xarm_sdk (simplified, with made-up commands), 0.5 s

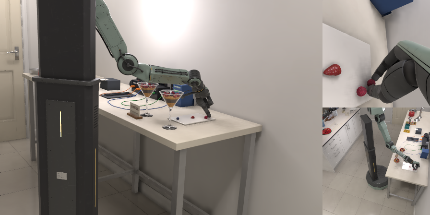R 405 -578 32, 7 -49 -87, 99 13 1, 4, tips 19 39 149, 21 71 150, 8 52 89, -13 48 79. Base. Camera -1435 -651 478, 96 18 -23, 19 -98 5
arm.set_servo_cartesian([405.3, -578.3, 32.1, 179.2, 30.0, 96.9])
arm.set_gripper_position(27)
arm.move_thumb(19.2, 38.8, 149.0)
arm.move_index(21.3, 70.5, 150.2)
arm.move_middle(7.5, 52.4, 88.7)
arm.move_ring(-13.4, 48.3, 78.6)
base.move(0.0, 0.0, 0.0)

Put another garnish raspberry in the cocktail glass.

arm.set_servo_cartesian([405.5, -577.8, 58.4, 179.2, 30.0, 96.9])
arm.set_gripper_position(13)
arm.move_thumb(19.3, 39.9, 148.8)
arm.move_index(21.4, 69.7, 150.3)
arm.move_middle(7.5, 52.3, 87.2)
arm.move_ring(-13.4, 48.3, 77.7)
base.move(0.1, 0.0, 0.0)
